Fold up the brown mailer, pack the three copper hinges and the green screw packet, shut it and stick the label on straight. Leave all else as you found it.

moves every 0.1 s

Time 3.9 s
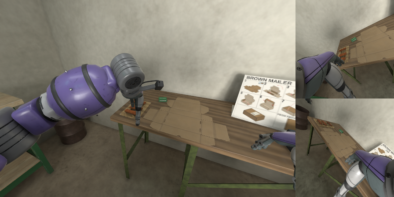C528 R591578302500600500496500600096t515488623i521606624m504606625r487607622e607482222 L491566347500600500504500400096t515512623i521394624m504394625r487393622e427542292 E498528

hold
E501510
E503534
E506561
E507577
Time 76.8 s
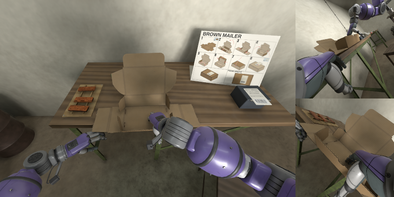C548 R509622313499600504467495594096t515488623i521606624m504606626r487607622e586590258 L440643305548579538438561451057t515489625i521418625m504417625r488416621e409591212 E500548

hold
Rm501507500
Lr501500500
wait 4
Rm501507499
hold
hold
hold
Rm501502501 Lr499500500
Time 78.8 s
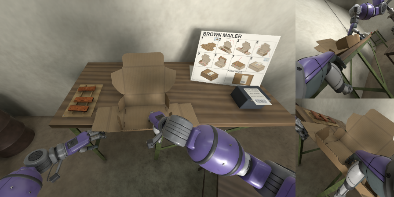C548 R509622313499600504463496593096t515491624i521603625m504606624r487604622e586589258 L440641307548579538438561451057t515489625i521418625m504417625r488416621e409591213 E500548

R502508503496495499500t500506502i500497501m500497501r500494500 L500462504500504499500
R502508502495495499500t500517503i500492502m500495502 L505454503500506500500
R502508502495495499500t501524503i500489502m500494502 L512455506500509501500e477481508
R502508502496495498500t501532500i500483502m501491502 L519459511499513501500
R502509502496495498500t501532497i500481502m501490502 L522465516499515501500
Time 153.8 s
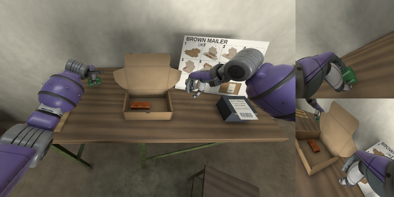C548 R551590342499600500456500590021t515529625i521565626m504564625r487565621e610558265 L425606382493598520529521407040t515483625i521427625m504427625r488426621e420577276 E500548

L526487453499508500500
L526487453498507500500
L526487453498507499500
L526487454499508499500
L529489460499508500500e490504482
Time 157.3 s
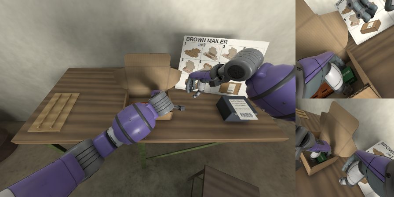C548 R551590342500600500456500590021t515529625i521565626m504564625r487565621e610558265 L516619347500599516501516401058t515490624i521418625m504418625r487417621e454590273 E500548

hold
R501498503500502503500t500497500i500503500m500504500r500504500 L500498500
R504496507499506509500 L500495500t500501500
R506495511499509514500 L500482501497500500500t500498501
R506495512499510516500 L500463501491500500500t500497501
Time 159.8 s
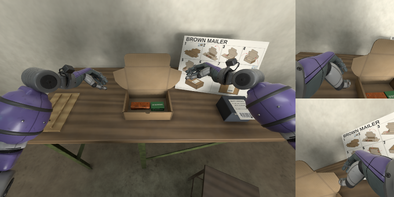C548 R549582364418553523527500596027t515526625i521568626m504568625r487569621e605572259 L450586352565574517521504402027t515474624i521432625m504432625r488431621e405583254 E500548

L497492523502494481500
L506494525502494481500
L509496521502495486500
L506498511501497493500
hold
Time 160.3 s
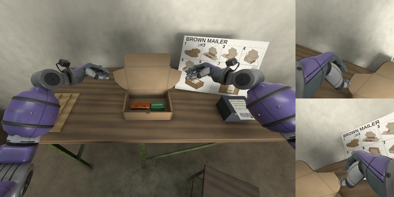C548 R549582364418553523527500596027t515526625i521568626m504568625r487569621e605572259 L452582363581553525530500405027t515474624i521432625m504432625r488431621e412586258 E500548

L500500500500500500500
hold
hold
R489503500500502500500 L510503500
R477505500500503500500t500505500i500496500m500497500r500498500 L521505500t500499500i500501500m500503500r500502500
R471507499500503500500t500507500i500494500m500494500r500495500 L526507500t500496500i500504500m500505500r500505500
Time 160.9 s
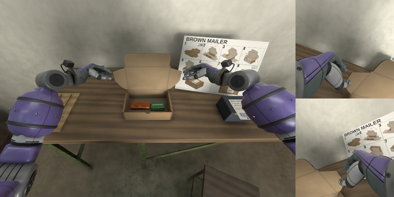C548 R545583364419553524529500596025t515527625i521567626m504568625r487568621e603574260 L456583363581553525530500405026t515474624i521432625m504433625r488432621e415587258 E500548

R474506499500503501500t500507500i500494500 L524505500m500505500
R484503499t500506500i500493500m500494500r500495500 L515503500i500504500m500505500r500505500
R494500500t500505500i500493500m500494500r500495500 Lt500497500i500504500m500505500r500505500
Rt500505500i500493500m500494500r500495500 L500500500i500504500m500505500r500505500
Rt500505499i500493499m500494499r500501500 Lt500497500i500504500m500505500r500499500
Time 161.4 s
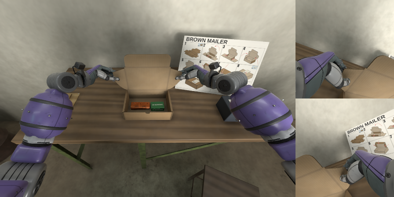C548 R538584364419552527531500595006t515536625i521556626m504558626r487561622e599577261 L463584363581553525530500405014t515469624i521439625m504441625r487440622e418589259 E500548

Rt500506499i500494499m500494499 Lt500497500i500504500m500505500
Rt500501499i500498499m500499499r501500500 Lt500497500i500504500m500506499
R500500500t501509497i499495498m501498499r501499500 Lt500496500i500504500m500500499
R499500499500501500500t502517493i499492496m501496497r500498499 L500500499500499500500i500504500
R499501496500507499500t503522491i499489495m501494497r500497499 L501501495500493500500t500496500i500504500m500498500
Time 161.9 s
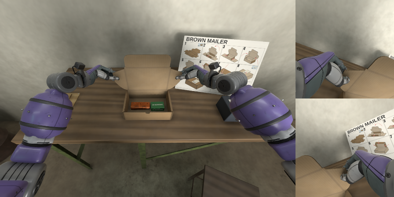C548 R538584364419552527532500595000t515539624i521552625m504556625r488561621e599578260 L463584363581553526530500405004t516464624i521445625m504444625r487437622e418589259 E500548

R499501492500513499500t503520492m500493497 L503501492500487500500t499496500i500505500
R498500490500516500500r500498500e488519488 L504501490500483500500
R497500491500516500500 L504500490500483500500i500500499
R495500491500517500500r500497499 L505500490500483500500t501494498i499505498m500504499r500501500
R494500491500517501500 L505500490500483500500t502487495i499510496m501506497r500502499
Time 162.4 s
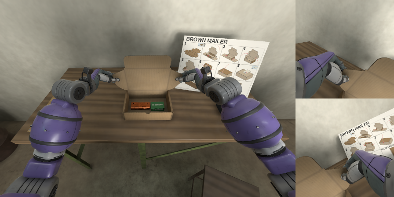C548 R537584360430553547556500583000t514540624i521552625m503556626r487561622e592587255 L463584359571553547555500416001t514461624i521447625m504442626r487437622e427597252 E500548

R493501490500517501500 L506500490500483500500t503481492i499514495m501509496r500503499
R492501490500517500500 L508501490500482500500e528510491
R490501490499516500500 L511501490500482500500e522507492
R488501490499516500500 L512501490500483500500t504483493i497513494e520505495
R486501491500516501500 L514501490500484500500e521504497
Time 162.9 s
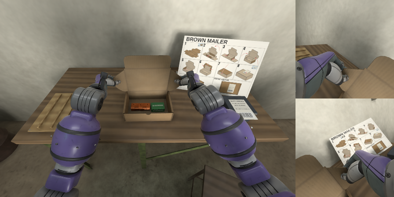C548 R535585356447553566578500562000t515541623i521553625m503556625r487560621e576597252 L466585354552553567579500438000t515459623i523448626m504443625r487439621e440602247 E500548

R485502491500516501500t503517493i499487495 L515502491500484500500e520503500
R481503491500515500500e464509503 L519503491500484500500e521502503
R477504490500514500500e468505505 L522504490500484500500e521501504
R478507489501511501500e476504499 L522507490501487499500e515500502
R481511487502508501500e482505491 L520510488502491498500i499516493m500503498r500501500e506501497
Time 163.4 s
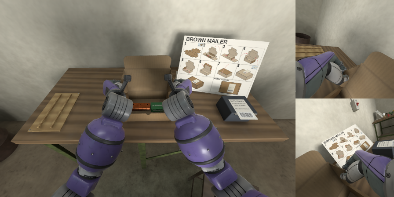C548 R528585351467551579592500538000t517541624i523554626m504553624r487558620e560601252 L473585350531552580593501464000t516459624i521446626m505447624r487440621e450603247 E500548

R488516484504504502500t500518492m501498499e494507480 L513516485504496498500i499515494m500502499e491503489
R492521483506500502500 L508521483506499498500e478503483
R495525484506498503500 L505525484507501498500e474502481
R495527486506498503500t498517493m500498499 L504527486506502497500e479502479
R495524491504498502500 L504525491504503498500t499483493i497517493r500501500
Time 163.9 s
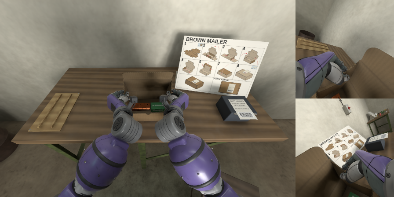C548 R526593342469540587594500533000t518541624i523556627m505554624r487558620e561604240 L475593341528540587595501469000t518459624i522444627m504447624r487441621e441604239 E500548

R495518496502497501500 L504518496502502499500
R495511499 L504511499500502499500
hold
L503505501499502500500
Ri496483493
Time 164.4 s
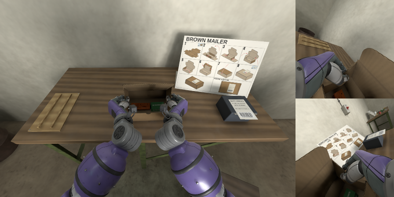C548 R526597341468536588594500534000t517541624i523556627m504554624r487558620e562605236 L475597340529536588595501468000t517459623i519444627m504446624r487442621e440605235 E500548

hold
hold
Ri500481492
Lt499484493i500518493m500502499r500501500
Ri500483493 Lt499492497i500509497m500501500
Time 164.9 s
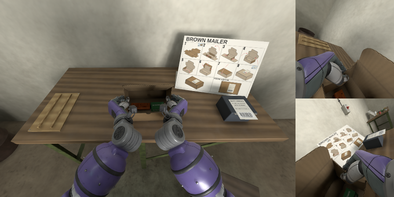C548 R526597341468537587594500534000t517541624i522556627m504554624r487558620e562605236 L475597339529536588595501468000t516459623i518444626m504446625r487442621e440605235 E500548

Lt501500500i501500500m500501500r500499500
Lt500501500i501499500m500499500
L503503502t500502500i500499500m500498500r500497500
Lt499502500i499499500m500497500r500497500
Rt499516493i499482492m500498499 Lt500503500i499499499m500497500r500497500
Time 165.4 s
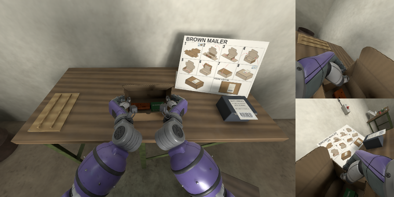C548 R526597341468537587594500534000t517541624i521556626m504554624r487558620e562605236 L476598339530537588595500468006t516462624i519440627m504443625r487439621e440604235 E500548

Lt499508500i500491498m500492500r500492501
Li501492497r500494501
Ri497482492 Lt499506501i502495498m500494501r500497501
Lr500501500
R498502500 L497498493499502500500i502502499m500498500r500502500
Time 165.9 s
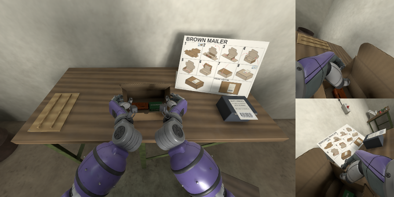C548 R526598341468537587594501535000t519540624i528553625m504554624r487558620e562605236 L476598339531538588594500467023t515470625i520430625m504434626r487434622e440604235 E500548

R499501501 L492495478497506501500t500501500i502504500
R501501500t496518493m500499500 L486493472495508502500i501505500e468494482
R502501500 L481493480493508503500i500505500m500501500
R502501501 L477492494491508504500m500502500
R502501501t496520492i491484492 L474489502490508505500i499501501
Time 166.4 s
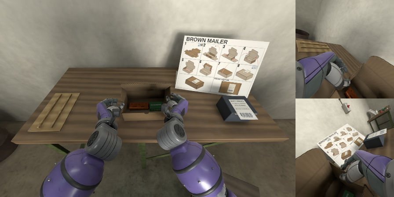C548 R526598341467538587593501535000t518538624i528552625m504553624r487558620e563604236 L468594330540549577589500454021t515471624i522436625m504434625r487435622e426601230 E500548

Rt498520492i492485493m500497498 L477485507491509507500t500507500i499493501m500494500r500493500
R501501500 L485484508493511510500t500513500i500487501m500488500r500489500e469482522
L492482509494513511500t500514500i500486500m500486500r500486500
Ri491484493 L495479511495514512500
L497476512496514513500m500496500
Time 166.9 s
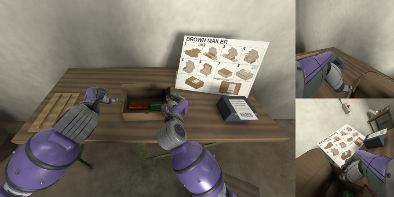C548 R527597341467537587593501536000t518538624i524552625m504552623r487558620e563604235 L461586334544566561576509436050t515486624i521421625m504420625r487420622e411592241 E500548

L498475513496514513500
Ri498485493 L499475513496514512500
L499475513496514512500e485473529
L499476512495514512500
Rt497521492i493485492m500499500 L501477511495514513500
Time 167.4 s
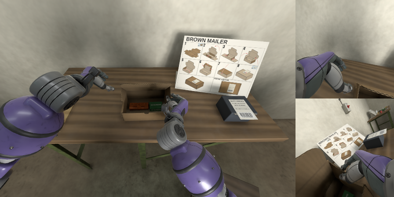C548 R527598341467538587594500535000t519538625i527551625m504551623r487558620e563604235 L461573340541580544554518418051t515486624i521420625m504420625r487419622e403579256 E500548

L504479510496514512500
Ri492484492 L506482509496514512500
L509483509496514512500
L514484509496514512500
Rt499521491i500487494 L518485508496514513500
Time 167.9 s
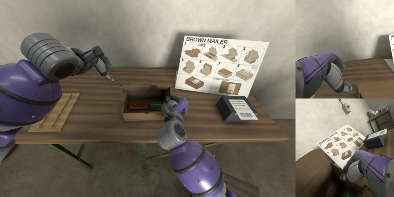C548 R527597341467537587593500535000t516538624i518551625m504552624r487558620e563604236 L465564344531591529526521406051t515486624i521420625m504420625r487419622e404569270 E500548

Ri501488495 L520488506496514513500
L523490505496514512500
Rt498520492i499487494 L525491504496514512500
L526493504496513512500
L527494503496513512500
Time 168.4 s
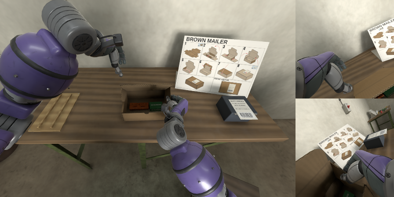C548 R527597341467537587593500536000t516538624i518552625m504552624r487558620e563604236 L477560346514598515497516401051t515486624i521420625m504420625r487419622e413560284 E500548

L528495503496514512500
L528496503496513512500
L534498503497509509500
L545500503498502504500
L550502503500497501500e541493516
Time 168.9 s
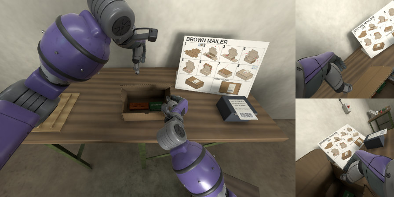C548 R527597341467537587593500536000t516538624i518552625m504552624r487558620e563604236 L496559347501600508481508402051t515486624i521420625m504420625r487419622e429553295 E500548

Rt498520492i501488495 L548504502500496499500e539494513
L538508501500497499500
L526514499500498500500e518502503
L515517495501499500500e503501500
L508519489e495504498
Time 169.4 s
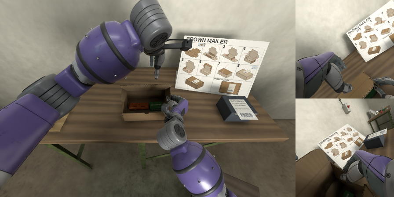C548 R527597341467537587593500536000t516539624i519552625m504552624r487558620e563604235 L511565346501600509485509401051t515486624i521420625m504420625r487419622e442552299 E500548

Rt497520492 L504520482e493510495
L501520477e494514494
L500523477e494516492
L500528481t500503500e494518491
L500532488t500505500e494518491
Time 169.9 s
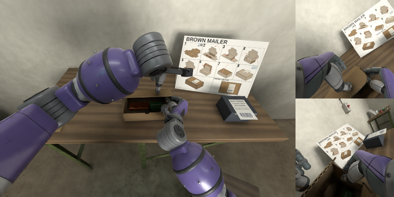C548 R527599341467538586593501536000t512538624i519552625m504552624r487558620e563604235 L512576336501600509485509402046t516481624i521420625m504420625r487419622e438559296 E500548

R501497501501500500500 L500537497t499507501e494518490
L500530502t499509501
Lt499509501
Rt502521492 L499507501
hold
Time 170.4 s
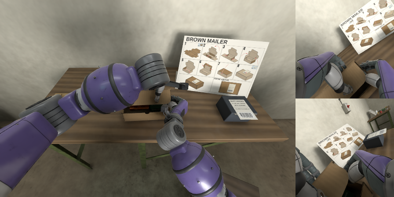C548 R527599341467538587594500535000t512538624i519552625m504552624r487558620e563604235 L512585336501600509485509401056t515491625i521419625m504420625r487419622e437564293 E500548

Lt500496500i500502500m500501500r500504500
Lt501491500i500504500m500502500r500505500
Rt501511496i501493497m500499499
Rt500499500i500499500m500499500
Ri500501500m500501500r500501500 Lt500492499
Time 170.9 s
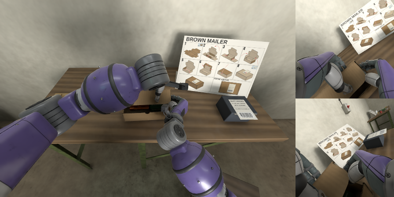C548 R527598341467537587594500535001t511536624i519553625m504552624r487558620e563604235 L512585336501600509485509402054t515489625i521419625m504420625r487424622e437564293 E500548

Rt501499500i499502500m500502500r500502500
Rt501499500i499502500m500503500r500503500
Rt501498500i500503500m500503500r500504500
Rt503492500i500509500m500509501r500509501
Rt504491499i501509500m500509501
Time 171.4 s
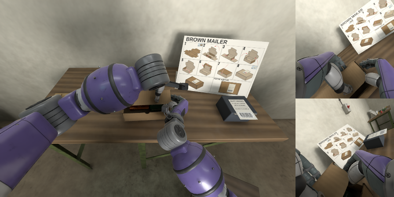C548 R527598341467537587593500536013t512532624i519560625m504560624r487566621e564604235 L512585336501600509485509401055t515489624i521419625m504420625r487424622e437564293 E500548

Rt505491499i502507500r500504501
Rt505494500r500499500 Li500506500m500503500r500501500
Rr500497500 Li500505500
Rt504497500m500501500 Lt501492500m500502500
R501498493498497500500t503498500 Lt501492500
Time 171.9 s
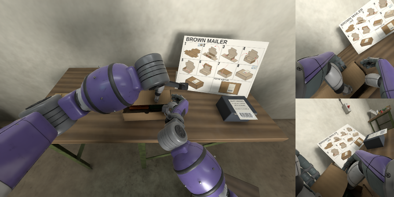C548 R527598341466537587593500536023t516526624i521564625m504564625r487565621e564604235 L511585336501600509485509401055t514490624i521419626m504421626r487425622e437564293 E500548

R504494482496491499500t503499500 Lt501493500i500504499
R511491479493487497500t502500501
R518492486491488495500e542487499 Lt501494500i500502500
R523494498490489494500t499502501e542483510 Lt501495500m500500499
R526495509490490493500t497503500e541480517 Lt501496500
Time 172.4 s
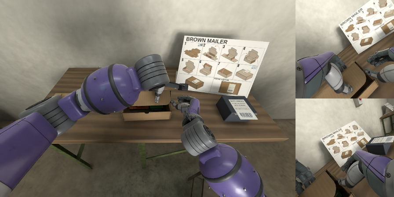C548 R535595334453551572584500555023t517526625i521564625m504565625r487565621e582599233 L511585336501600509485509401053t515489624i521420625m504422625r487425622e437564293 E500548

R524495513492489491500t497495500i500508500m500508500r500508500 Lt501497500i500501500
R517497513496486489500t498489500i500513500m500513500r500512500
R510499512500485488500t500484500i500517500m500516500r500515500
R507500512501484488500t500489500r500511500 Lt501495500i500502500
R506501513501485489500
